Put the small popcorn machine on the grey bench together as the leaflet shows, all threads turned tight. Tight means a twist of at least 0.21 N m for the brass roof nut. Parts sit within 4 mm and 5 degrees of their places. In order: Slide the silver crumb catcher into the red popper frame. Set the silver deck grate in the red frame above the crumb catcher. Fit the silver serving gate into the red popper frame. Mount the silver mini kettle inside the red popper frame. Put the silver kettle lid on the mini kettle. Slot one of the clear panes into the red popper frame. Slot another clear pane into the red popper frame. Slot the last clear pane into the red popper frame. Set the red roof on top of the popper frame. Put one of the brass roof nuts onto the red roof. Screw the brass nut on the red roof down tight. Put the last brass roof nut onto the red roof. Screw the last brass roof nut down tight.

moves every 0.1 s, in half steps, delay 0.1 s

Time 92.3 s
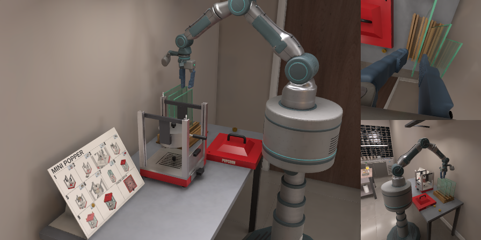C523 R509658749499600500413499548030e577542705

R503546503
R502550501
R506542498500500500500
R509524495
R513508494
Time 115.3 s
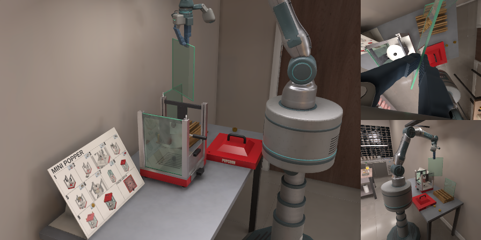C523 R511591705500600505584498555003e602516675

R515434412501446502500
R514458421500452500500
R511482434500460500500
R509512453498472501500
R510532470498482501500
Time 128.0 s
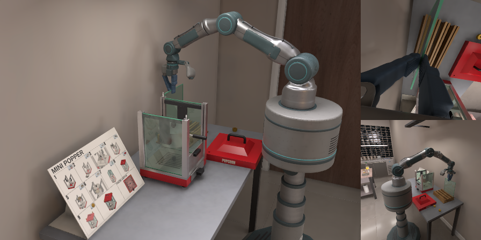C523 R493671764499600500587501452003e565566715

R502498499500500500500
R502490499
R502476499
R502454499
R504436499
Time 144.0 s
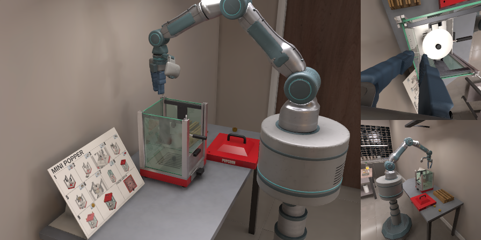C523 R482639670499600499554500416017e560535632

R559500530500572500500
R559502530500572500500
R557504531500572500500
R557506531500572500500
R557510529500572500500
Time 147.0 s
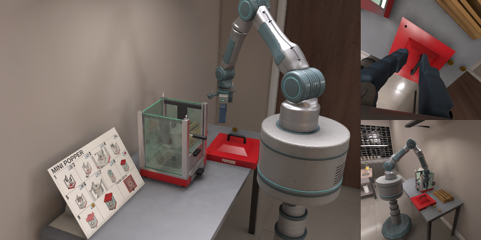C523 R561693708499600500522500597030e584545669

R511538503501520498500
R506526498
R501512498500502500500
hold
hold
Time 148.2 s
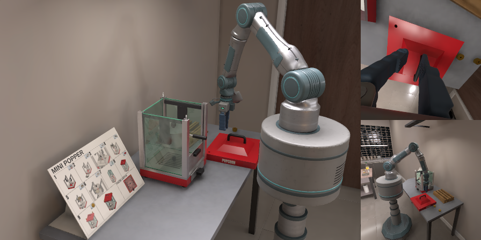C523 R563703709499600500539500592030e583552675

hold
hold
R501496498
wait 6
R511498497
R526498496
R544498495
R557496493
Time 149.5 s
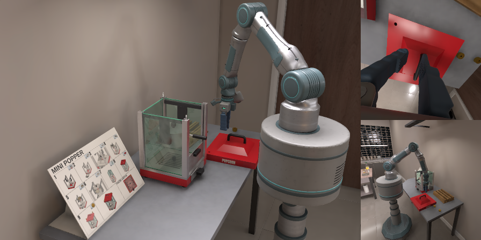C523 R565703709499600500539500592030e584551675

R560496492502500499500
R556498491
R540498494
R526498496
hold
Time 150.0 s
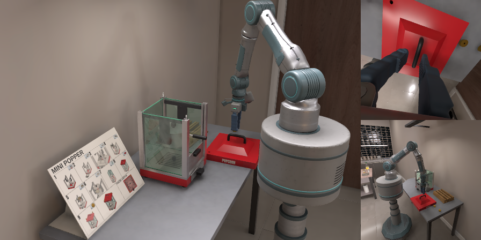C523 R579703708499600501539500592030e592549677

hold
hold
hold
hold
hold
R501510498
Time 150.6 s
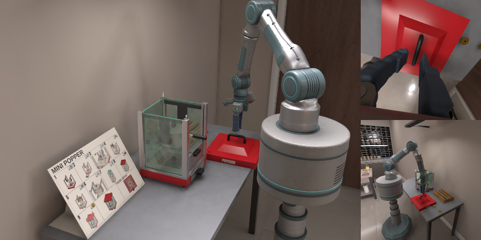C523 R581703708500600501539499592030e593549677

R501524498
R502540499499502498500
R501548498
R501546496
R501536496
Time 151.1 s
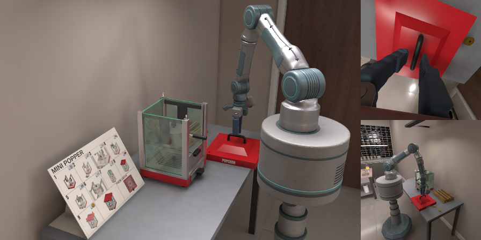C523 R581711708500600500540500592030e591556681

R498520492
R497508490
R498500492
hold
hold
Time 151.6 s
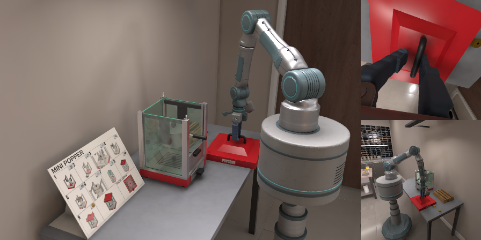C523 R580716707500600500540499592030e590560683

R499496496500500500470
hold
hold
R501498498
hold
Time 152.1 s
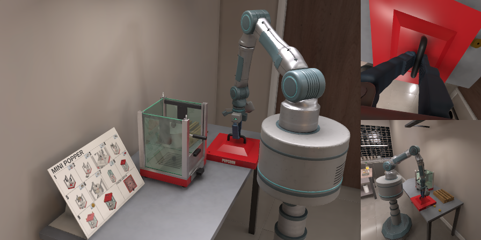C523 R580716707500600500540499592013e590560683

hold
R501492498
R501482498
R501468498
R499456498
R499456498
R500460500
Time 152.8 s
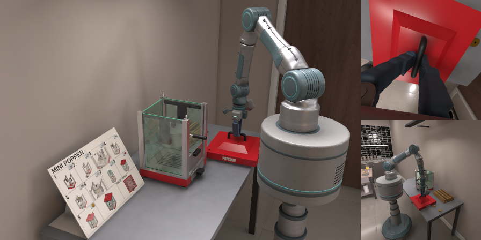C523 R580712707501600500540500592013e590556681

R499474498
R499484498
hold
hold
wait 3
R503478497501496502500
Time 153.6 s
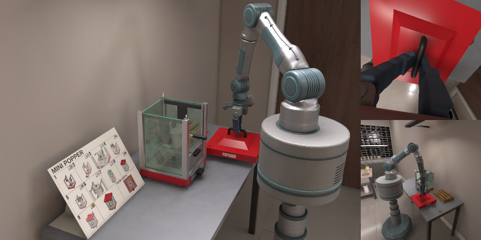C523 R580707707500600500540499592013e591552679

R505460496501492502500
R509436495500488500500
R511418495500482500500
R511396495500476500500
R510382493500474500500
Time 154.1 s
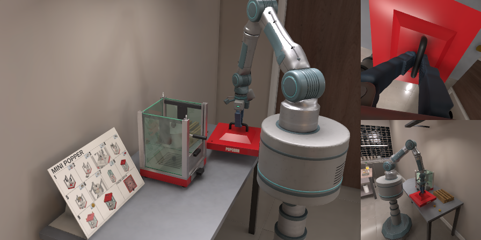C523 R582697706500600500531500595013e595543673

R507376489500474500500
R505376488500472500500
R498372486500470500500
R491368484502468499500
R481368479502468501500
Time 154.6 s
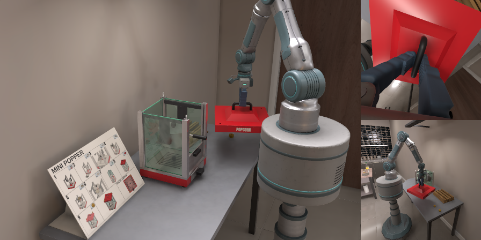C523 R584666704500600500505500600013e603523653

R472370475501468502500
R456376472500468500500
R440384468500468500500
R424400462501470502500
R414414457501474502500
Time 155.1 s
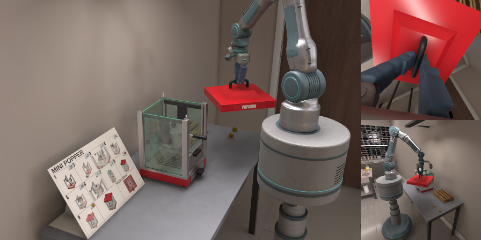C523 R575634697500600501475500597013e609512630

R407424455501474502500
R400428453501474502500
R395436450501474502500
R388444448500474500500
R384460447500474500500
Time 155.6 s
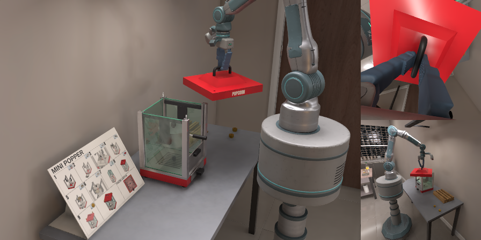C523 R550616686500600501452499588013e606510620

R381474446501472502500
R380488442499470502500
R383494437499466502500
R384500435499460502500
R388506433501458502500
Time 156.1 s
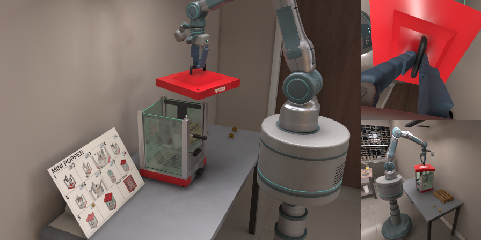C523 R520611672500600501430500571013e594513621

R400518438501460502500
R415532448499466502500
R443542465499476502500
R467548481500486500500
R488546493
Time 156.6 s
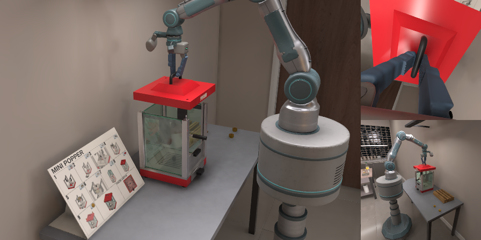C523 R496618658499600501410499544013e578519621

R498542499
R502534499
R504524499
R502508499
hold
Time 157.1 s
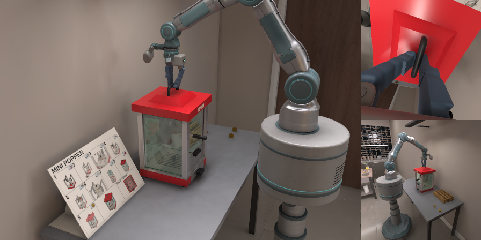C523 R494630657499600501409499542013e573523622

R504492501
hold
hold
hold
R504492501
R507492502
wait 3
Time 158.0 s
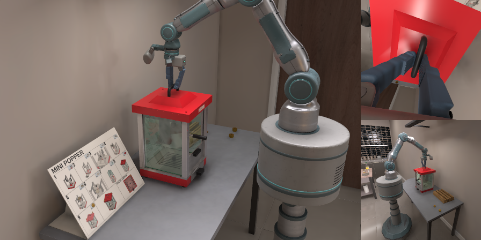C523 R494631657500600501409499542013e573523622

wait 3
R504494499
R504498499
R504500499498500501500
R502502501
R502502501
R504502499
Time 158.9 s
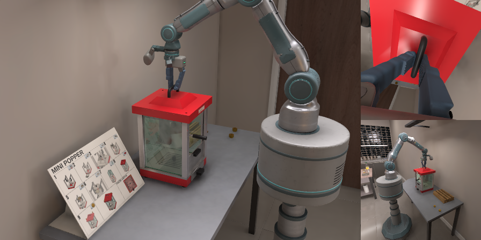C523 R494632657499600500409499542013e572523623

R504500499
R504500499
R504498501
hold
hold
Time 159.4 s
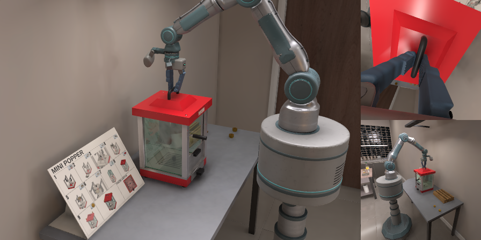C523 R494634657499600500409499542013e572524623

hold
R502502499
R502510499
R504514499
R504510501
R504504501
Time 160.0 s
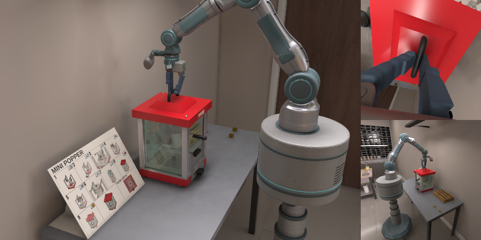C523 R494637657499600500409499542013e571525624

hold
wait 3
R504498499500500500514
hold
hold
hold
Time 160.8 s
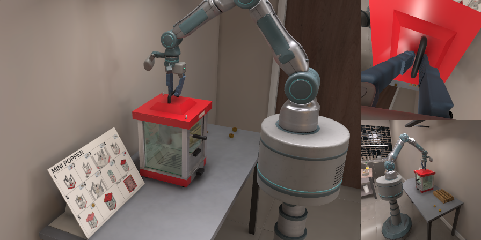C523 R494639657499600500409499542024e570525624

hold
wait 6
R500488500
R498476501
R498458501
R503444503500500500517
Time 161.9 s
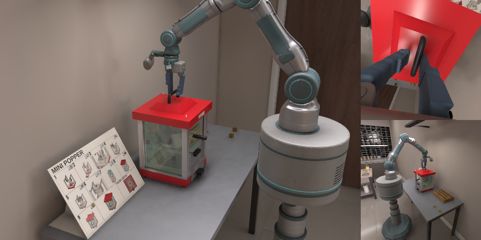C523 R494637657500600500409499542027e570525624

R514440512500502500500
R526448524500504500500
R542466542500506500500
R555484559500510500500
R564512575500512500500
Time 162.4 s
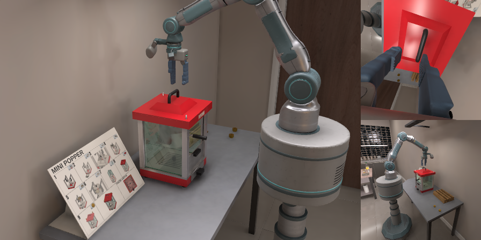C523 R498624662500600500411499545044e577521623

R568534580500512500500
R569554582499510498500
R569562582501510498500
R566570580502510499500
R565572577502510499500
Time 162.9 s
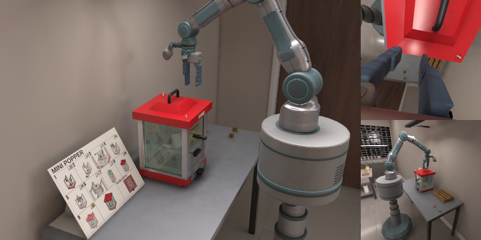C523 R515634683500600500416500554044e581522633

R562574575502510499500
R560574574502510499500
R559576572502508499500
R562576573502506499500
R562578573502506501500
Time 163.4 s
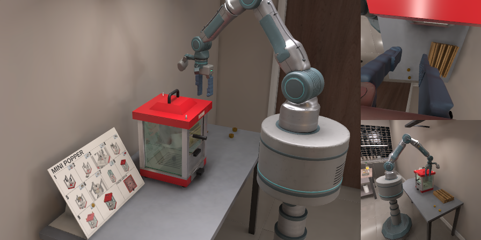C523 R531655703500600500421500561044e580530648

R562578573
R561580571502504499500
R561580571
R561580569
R561578569
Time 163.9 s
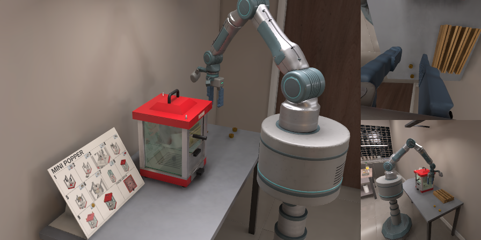C523 R548676723500600500423500564044e582543667

R561580569
R559582570
R558584566
R557584564
R554584561
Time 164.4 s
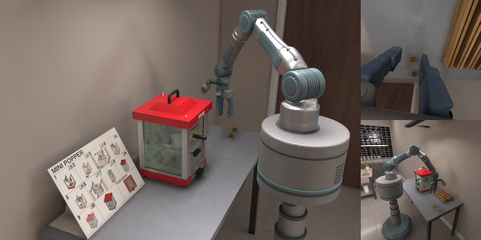C523 R564699742500600500423500564044e588562684

R548582556
R538574543
R526562530
R513544515
R506528505
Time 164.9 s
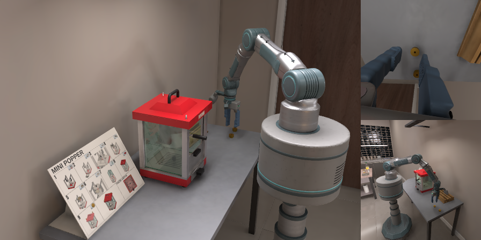C523 R575720755500600500423500564044e594583695

R502512499
hold
hold
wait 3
R497496497
hold
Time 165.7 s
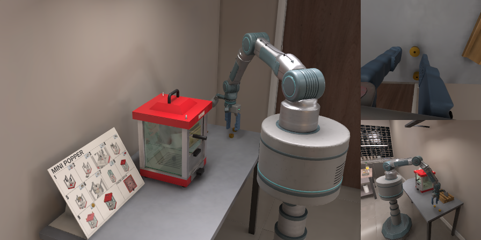C523 R576724756500600501423500564044e594587696

R499496496
hold
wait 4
R499506498
R499520498499498502500
R501534496
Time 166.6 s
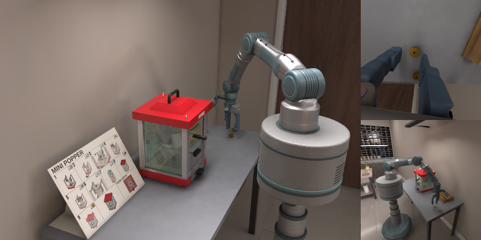C523 R576724756500600501423500564044e594588696

R503542495
R501538498
R501532498
R503518495
R506508492
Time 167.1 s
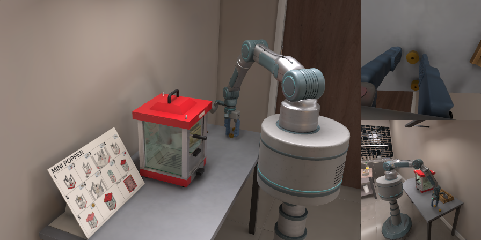C523 R576734756499600500422500563044e594597697

R507500494
hold
hold
R499496498500500500460
R499496496500500500460
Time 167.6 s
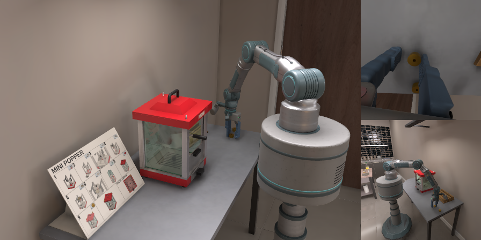C523 R577736755499600500422499563044e595597697

R501498496502500499460
R501498498502500499470
R501494498
R499486498
R499476498
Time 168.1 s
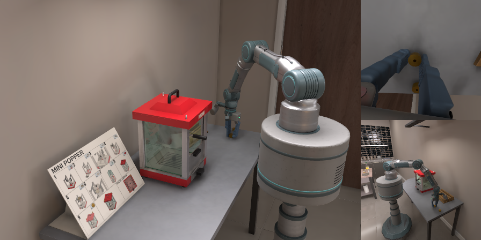C523 R577736755499600500422499563027e594597697

R499464498
R501458498
R501464498
R501476498
R501488498
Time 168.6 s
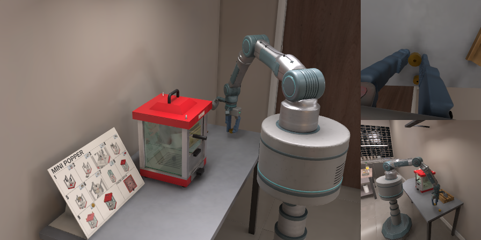C523 R577728755499600501422499563027e595590696

hold
R499496498
hold
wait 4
R497488490500494500500
R494476481500484500500
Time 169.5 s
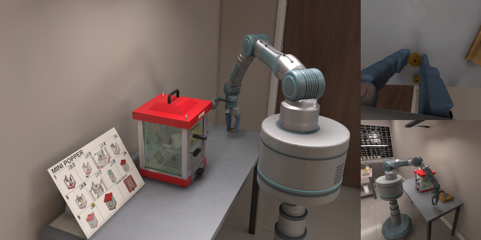C523 R577727755499600500422499563027e595589696

R491462469500472500500
R487452458500462500500
R482438447498450501500
R479428437498440499500
R477420430498432499500
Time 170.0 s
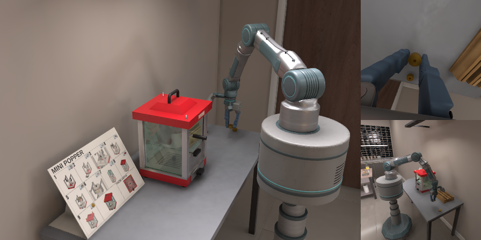C523 R573716745499600501406499533027e593576692

R474416428498426501500
R476414428498424501500
R476414428498424501500
R474414428498426499500
R474416428498426499500
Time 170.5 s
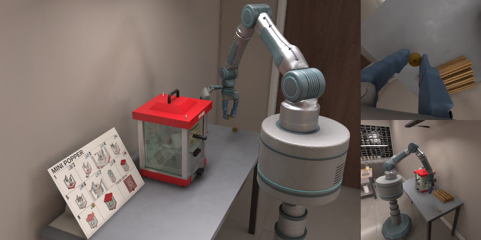C523 R567694727499600501406500467027e589553679

R475418430498424501500
R477420430498426501500
R477424436498434501500
R478430440499440498500
R478432440499440498500
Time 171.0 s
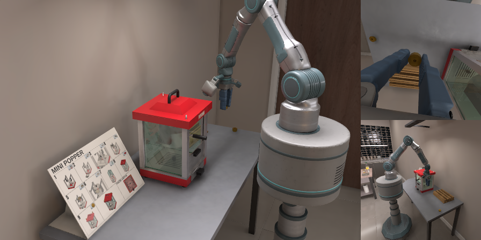C523 R560674710499600501445500416027e589535662

R476430434498436501500
R474424428498430501500
R472418423498428501500
R471418419500428500500
R471424419500432500500
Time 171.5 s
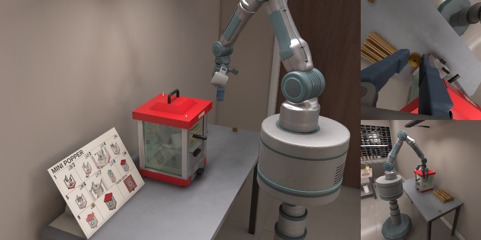C523 R553655692499600501504501400027e592521643

R471434423498438499500
R470446428498442499500
R468454428498442501500
R464458423498438501500
R459462414498432501500
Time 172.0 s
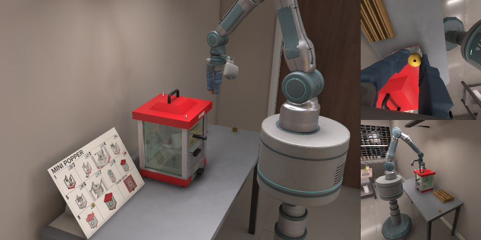C523 R545640672500600501558501418027e597513625

R456466409498428501500
R453472406498426501500
R450476404498424501500
R448482405498424501500
R448486405499426502500
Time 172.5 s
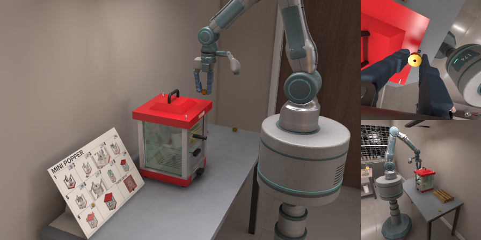C523 R533633648500600501596500473027e599510614

R448492405499426502500
R449498407498426501500
R453510414498430501500
R456518423498438501500
R465530440499452502500
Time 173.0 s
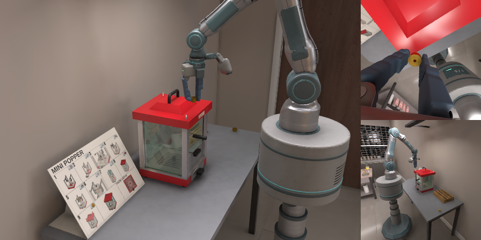C523 R519634624500600501593500538027e594511608

R477538457499464502500
R489536476498480501500
R497528490498492501500
R501514498
hold
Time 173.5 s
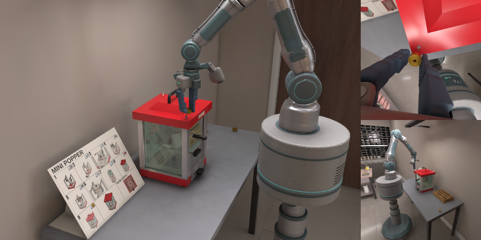C523 R514642616500600500582500558027e585514606

hold
hold
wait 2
R505498503
hold
R505498503
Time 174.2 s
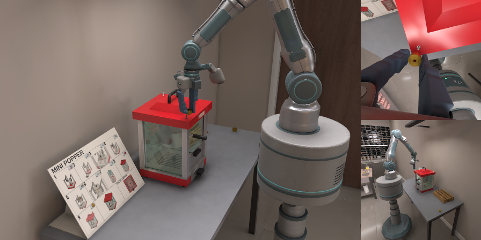C523 R515643616500600500582501558027e585514606

hold
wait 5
R498498507
R494498514
R491498517
R492500515502500501500
